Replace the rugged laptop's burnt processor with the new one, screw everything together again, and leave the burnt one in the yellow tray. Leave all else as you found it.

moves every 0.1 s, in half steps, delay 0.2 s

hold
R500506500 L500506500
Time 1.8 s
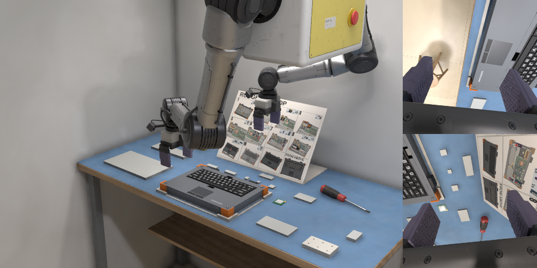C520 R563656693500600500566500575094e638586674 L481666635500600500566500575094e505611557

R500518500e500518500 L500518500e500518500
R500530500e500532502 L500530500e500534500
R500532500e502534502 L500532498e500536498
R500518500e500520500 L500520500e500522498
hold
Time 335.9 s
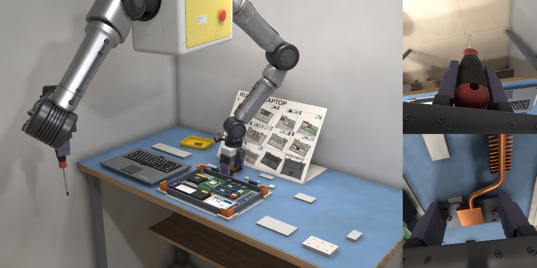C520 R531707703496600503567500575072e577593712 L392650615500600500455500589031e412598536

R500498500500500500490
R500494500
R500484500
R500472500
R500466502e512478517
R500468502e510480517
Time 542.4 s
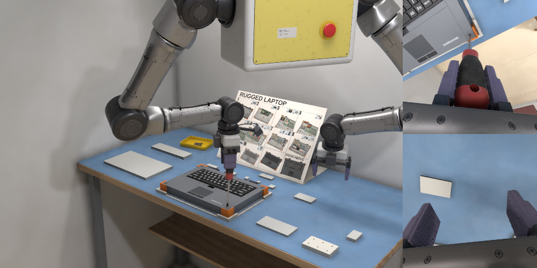C520 R611681637506598517594500467094e668602584 L523662615500600500505500400031e450609579

L500504500500622500500
L500504500500624500500
L500504500502624500500
L502504500502624500500
L500504500502622500500e506452580
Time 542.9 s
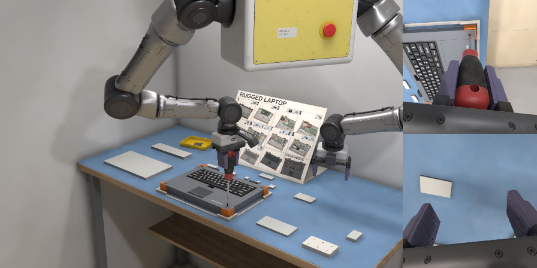C520 R611681637506598517594500467094e668602584 L523662615500600499412500452031e445599597

L500504502500622500500
L500504502500622500500
L502504502502624500500
L502504500502624500500
L502504502500622498500
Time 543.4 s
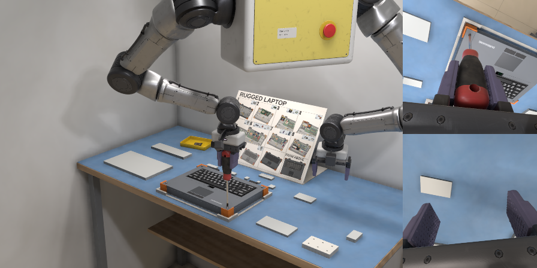C520 R611681637506598517594500467094e668603584 L523662615500600499419500558031e447586618

L500504502500614498500e542448563
L502504500502574498500
L502504500
L502504500502506500500
hold
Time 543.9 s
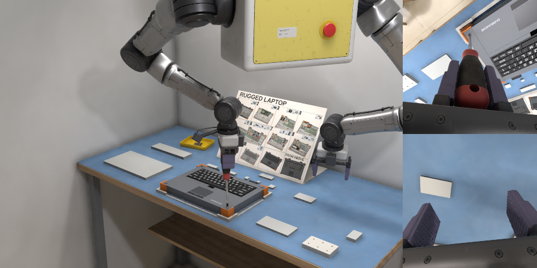C520 R611681637506598517594500467094e668602584 L523662615499600500493500600031e456573635

hold
L500494502500492498500
L500486500500478498500
L500484500502440498500
L500490498502400500500
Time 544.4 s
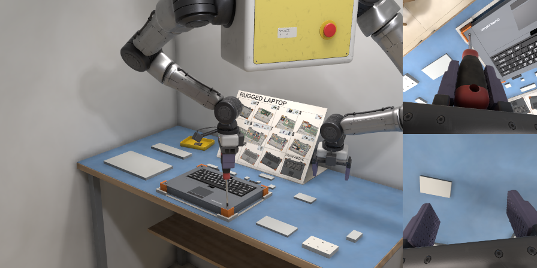C520 R611681637506598517594500467094e668602584 L523661615500600500490500599031e456573635

L502496496500382500500
L502496496500380500500
L502496498502378500500
L502496500502378500500
L502498500500378500500
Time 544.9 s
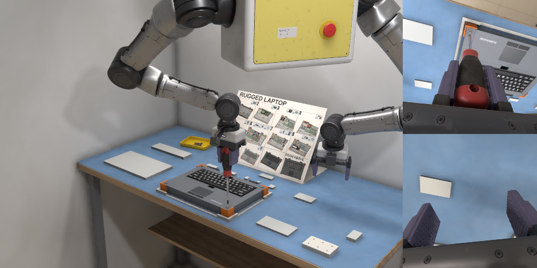C520 R611681637506598517594500467094e668602584 L523659614500600500413500550031e447583621

L502500500500378500500
L502500500502378500500
L502500502502380500500
L502500502502380500500
L500502502500378500500
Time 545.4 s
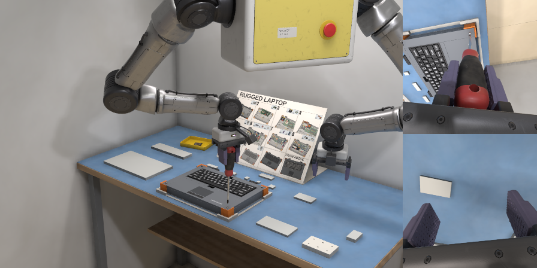C520 R611681637506598517594500467094e668602584 L524658614500600500418500443031e444596602

L500500500500378500500
L500500502502378500500
L502500502502380500500
L500500502500380500500
L500500502500378500500
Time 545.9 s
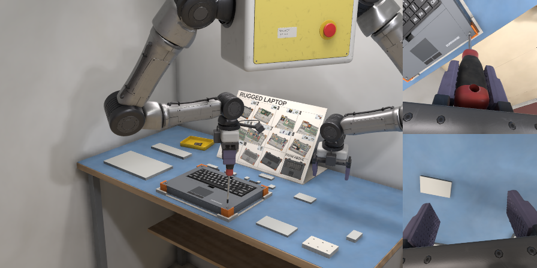C520 R611681637506598517594500467094e668602584 L524658615500600500516500401031e449607583

L500500502502378500500
L498500500502378500500
L498500500500380500500
L498500500500380500500
L500500500502380502500
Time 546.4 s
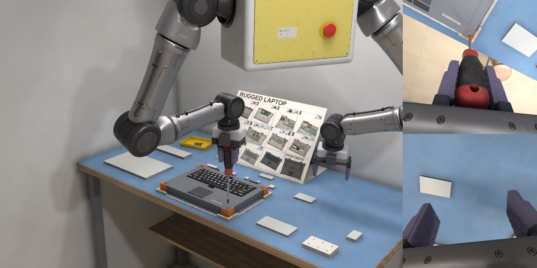C520 R611681637506598517594500467094e668602584 L523658616500600500596500472031e460615564

L500500498502378502500
L500500498500378500500
L500502500502380500500e590508443
L500504500502380500500
L500506498500378500500e605498453
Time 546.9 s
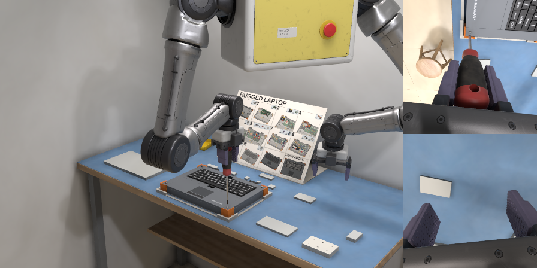C520 R611681637506598517594500467094e668602584 L523659615500600500567500574031e480620546

L502506498500388500500
L502502500502430502500
L502500502502474502500
hold
hold
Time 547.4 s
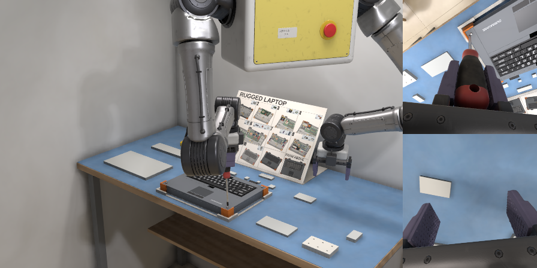C520 R611681637506598517594500467094e668602584 L523660614500600500485500599031e504620535

hold
hold
L500506500
L500514500
L500514500500510500500
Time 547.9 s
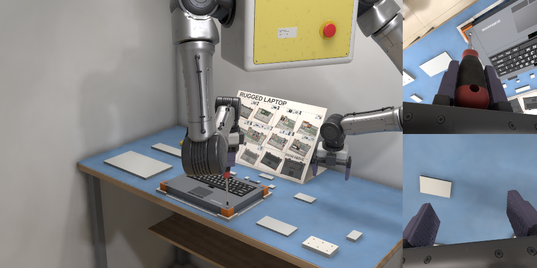C520 R611681637506598517594500467094e668602584 L523660615500600500485500599031e505620535

L502508500500526500500
L502504502498562500500e436506524
L502504502498600500500
L502504500498620498500
L502504500500622498500e396498553
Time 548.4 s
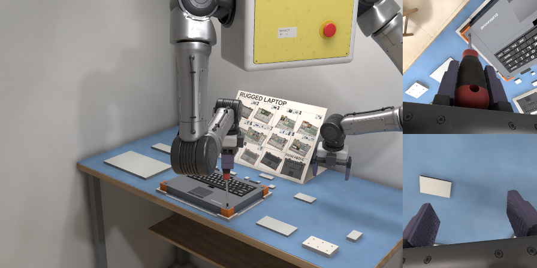C520 R611681637506598517594500467094e668602584 L523662615499600500518500598031e498620537

L504504500500622500500
L504504500498622500500
L504504500498624500500
L502504498498624498500
L502504498500622498500e430476569
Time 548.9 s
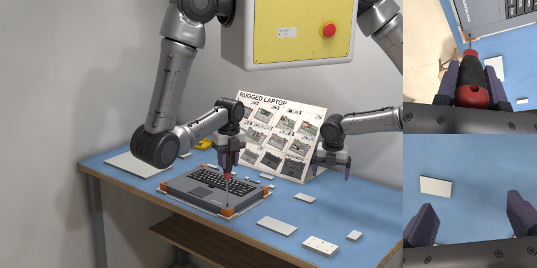C520 R611681637506598517594500467094e668602584 L523662616499600500596501527031e473619551

L502504498500622500500
L502504498500622500500
L502504498500624500500
L502504498500624500500
L502504500498624500500
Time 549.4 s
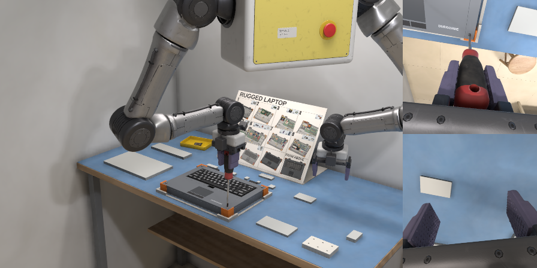C520 R611681637506598517594500467094e668602584 L523662615500600500566500425031e456613569

L502504500500622500500
L502504498500622500500
L500504498500622500500
L500504500500624500500
L500504500500624500500e489458576
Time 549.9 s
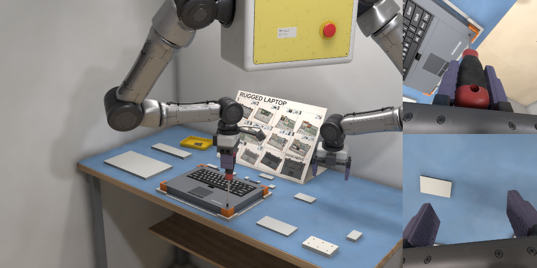C520 R611681637506598517594500467094e668602584 L523662615500600500461500408031e447605587

L500504500502624500500
L500504500502622500500
L502504500502622500500
L502504500502622500500
L502504502500624500500
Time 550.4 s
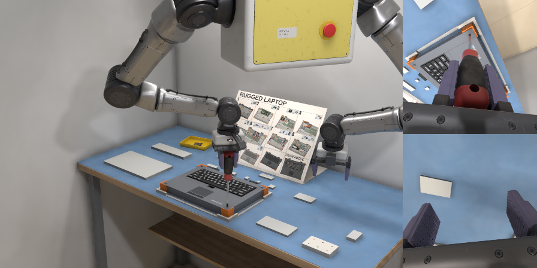C520 R611681637506598517594500467094e668602584 L523662615500600500400500495031e445594607

L500504502500624500500
L502504502502624500500
L502504500502622498500
L502504502500614498500
L502504502500574500500
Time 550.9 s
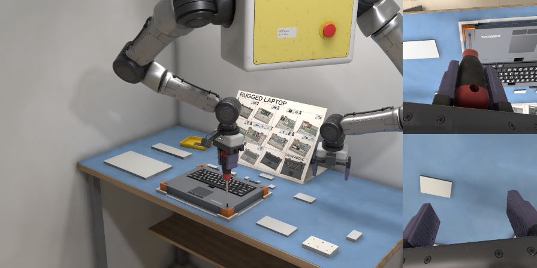C520 R611681637506598517594500467094e668602584 L523662615499600500452500588031e451580627

hold
hold
hold
L500494500502494498500
L500486500502478498500
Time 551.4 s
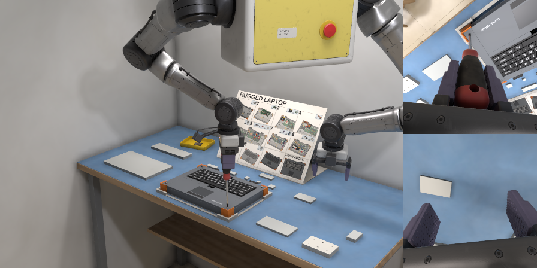C520 R611681637506598517594500467094e668603584 L523662615499600500494500600031e458572637

L500484500502442498500
L500490498500404500500
L502496496500388500500
L502496498500384500500e463558424
L502496500502384500500
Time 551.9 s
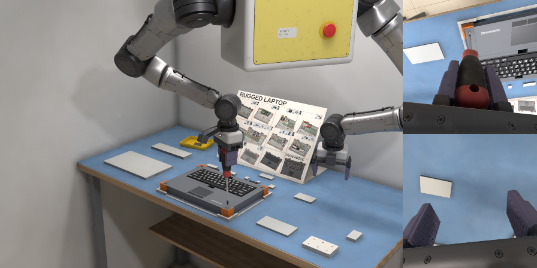C520 R611681637506598517594500467094e668602584 L523660615500600500445500584031e452576630

L500496498502384500500
L502498498502384500500
L502500500500384500500
L502500502500384500500
L502500502502386500500
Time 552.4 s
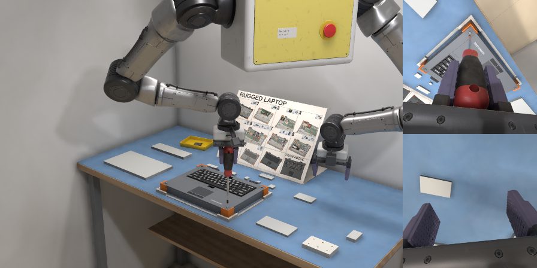C520 R611681637506598517594500467094e668603584 L523659614500600500400500491031e445591611

L502500500502386500500
L502500500502384500500
L502500502502384500500
L502500502500384500500
L500500502500384500500
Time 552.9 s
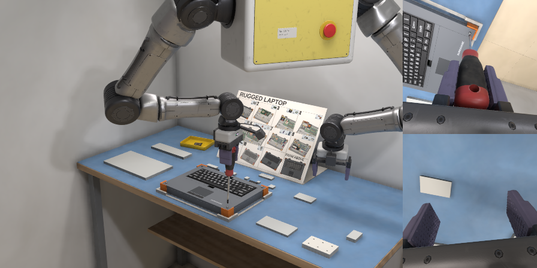C520 R611681637506598517594500467094e668603584 L524659615500600500460500408031e446602593

L500500502502384500500
L500500502502384500500
L500502500500384500500
L498504500500384500500
L498506500502386500500
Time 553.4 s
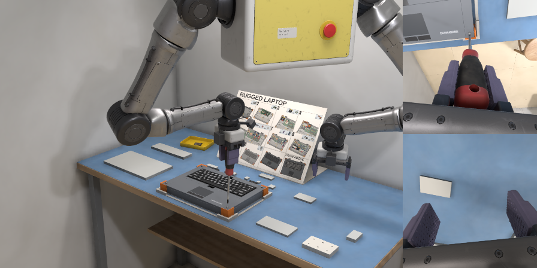C520 R611681637506598517594500467094e668603584 L524659615500600500562500421031e453611575

L498506500502384500500e549522438
L498506500500392500500
L500504500500432500500
L500502500
hold
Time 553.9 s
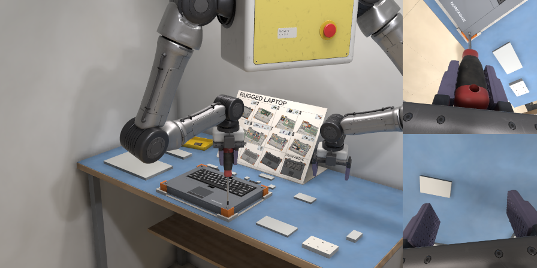C520 R611681637506598517594500467094e668603584 L523660615500600500599500510031e465618558

L498498502500500502500
hold
hold
L500508500
L500516500500502500500
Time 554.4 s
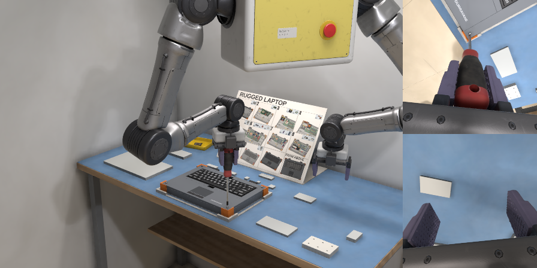C520 R611681637506598517594500467094e668603584 L523660615499600500599501515031e467618557

L502514498500510500500
L500506500500524500500
L502504498500560498500
L502504498500594498500
L502504498500612500500
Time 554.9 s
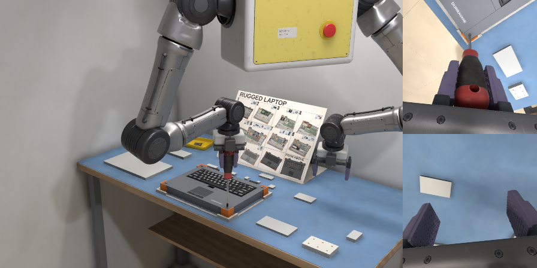C520 R611681637506598517594500467094e668602584 L523662616500600500600500501031e466618558

L502504498498614500500
L502504498498614500500
L502504498500614500500e460468569
L500504498500616500500
L500504498500616500500
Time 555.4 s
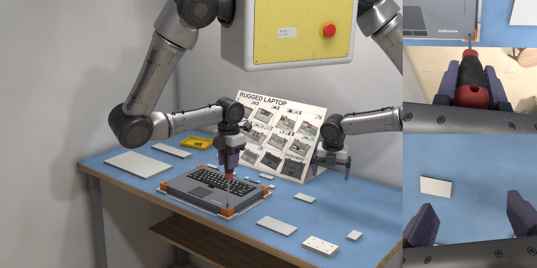C520 R611681637506598517594500467094e668603584 L524662615500600500554500416031e454612572

L502504498500616500500
L502504500500614500500
L500504500500614500500
L500504500500616500500
L500504498502616500500
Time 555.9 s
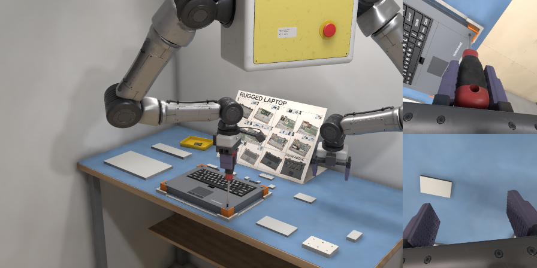C520 R611681637506598517594500467094e668602584 L523662615500600500454500411031e447604590

L500504500502616500500
L500504500500614500500
L502504502500614500500
L500504500502616500500
L500504500502608500500
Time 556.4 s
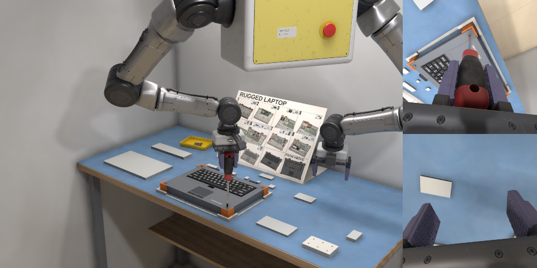C520 R611681637506598517594500467094e668602584 L523662615500600499400500495031e445593608

L500504502502570500500
hold
L502504500502508500500
hold
R500498502500498500460
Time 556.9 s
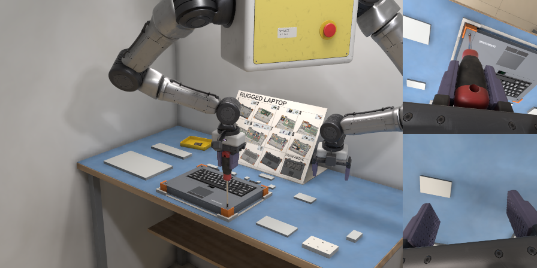C520 R611681637506598517594500467094e668602584 L523662615499600499415500553031e448585620

R492486503502486504460 L500496502502498498500
R483468508507472507460 L502484504502496498500
R470444516514450512462 L510460513505496493500
R458422523518428518500 L521446526508502487500
R450410522521416520500 L540444552515516476500
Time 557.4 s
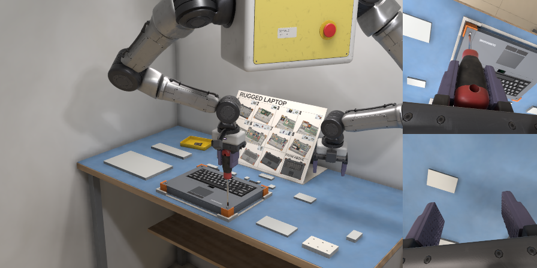C520 R609676638500598520598504481076e670601585 L524660615500600500415500552031e448585620

R446404523523412521500 L561448575522528465500
R444400521523410523500 L574452592527536458500
R444400519521408524500 L578454597531542454500
R444406519521408524500 L578456595531542454500
R438416522523408523500 L571458588529538456500
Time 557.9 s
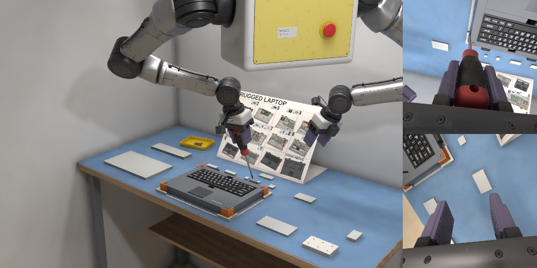C520 R595652643462589524580518557052e685587605 L538646633530594515430511570031e446577626

R430438525523410521500 L554468566522528467500
R419460530521412522500 L534478544515518478500
R411482531519416522500 L517488522508510487500
R407498531519422520500
R416514520514440516500
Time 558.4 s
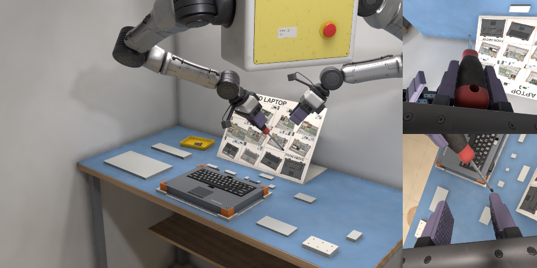C520 R577635649436576497508510599052e685577634 L552638650561577520455513588031e449570633

R431524508509462511500
R447534494505482505500
R456540489502494502500
R471534489
R481522494
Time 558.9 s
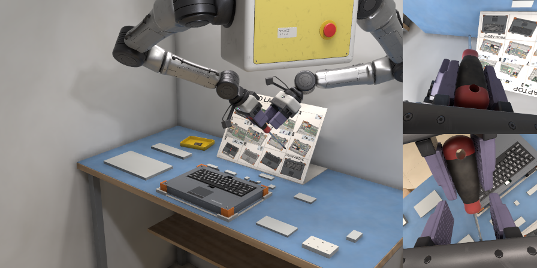C520 R558641652433571478468500595052e668587649 L552637651562576520455513589031e449569633

R492510497
hold
hold
hold
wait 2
R498500502 L498500500
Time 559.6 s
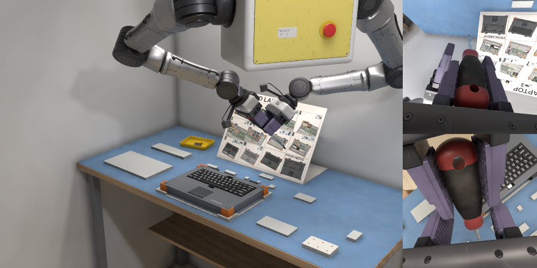C520 R554645651433571478468500595052e663592648 L552638651562576520455513589031e449569633

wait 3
R500500500500500500460
R500500500500500500460 L500500500
R500500500500500500460
hold
hold
R500500500500500500460
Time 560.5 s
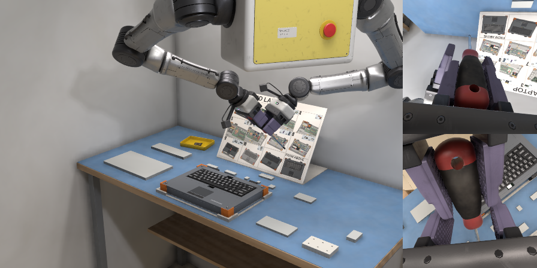C520 R554645651433571478468500595052e663592648 L552638651562576520455513589031e449569633

R500500500500500500464
hold
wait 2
L500500500500500500521
hold
hold
